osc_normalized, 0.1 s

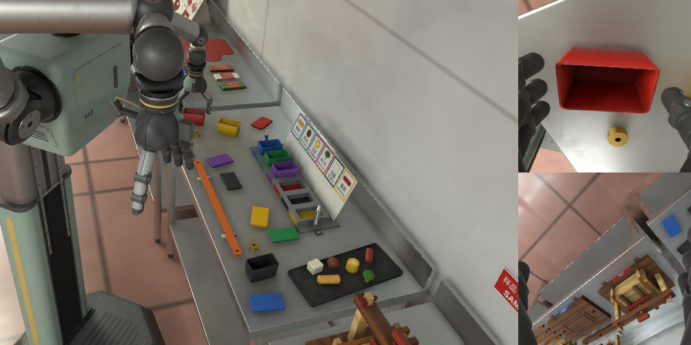R 455 -310 549, 0 0 -100, 0 100 0, 126, tips 0 -75 145, 23 74 147, 0 74 147, -23 74 147. L 52 746 64, -1 0 -100, 96 28 0, 97, tips 0 59 145, 23 -56 147, 0 -56 147, -23 -57 147. Base. Camera 797 -956 1101, -20 79 -58, 94 32 11

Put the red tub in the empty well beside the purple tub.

[0.002, 0.001, -0.001, 0.000, 0.000, 0.000, -1.00, 0.000, 0.000, 0.000, 0.000, 0.000, 0.000, 0.000, 0.000, 0.000, 0.000, 0.000, 0.000, -0.002, 0.003, -0.028, 0.000, 0.000, 0.000, -0.55, 0.000, 0.000, 0.000, 0.000, 0.000, 0.000, 0.000, 0.000, 0.000, 0.000, 0.000, 0.000, 0.000, 0.000, 0.000]
